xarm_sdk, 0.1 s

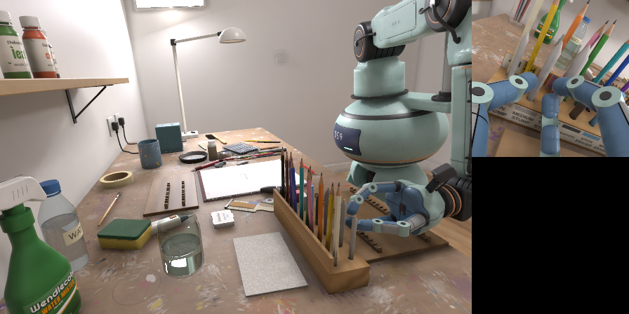R 334 433 81, 100 1 -1, 1 -100 -3, 15, tips 0 -23 147, 10 5 146, -10 5 147. Base. Camera 592 783 328, -16 -94 -30, -98 19 -7
arm.set_servo_cartesian([333.8, 432.5, 80.7, -118.8, -88.3, -60.5])
arm.set_gripper_position(88)
arm.move_thumb(0.0, -23.3, 147.1)
arm.move_index(10.0, 5.5, 146.2)
arm.move_middle(-10.1, 5.5, 147.1)
base.move(0.0, 0.0, 0.0)

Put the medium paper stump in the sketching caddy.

arm.set_servo_cartesian([311.6, 425.6, 109.9, -116.5, -88.4, -63.1])
arm.set_gripper_position(87)
arm.move_thumb(0.0, -23.6, 147.2)
arm.move_index(9.9, 5.5, 146.2)
arm.move_middle(-9.4, 6.1, 147.1)
base.move(0.0, -0.1, 0.0)
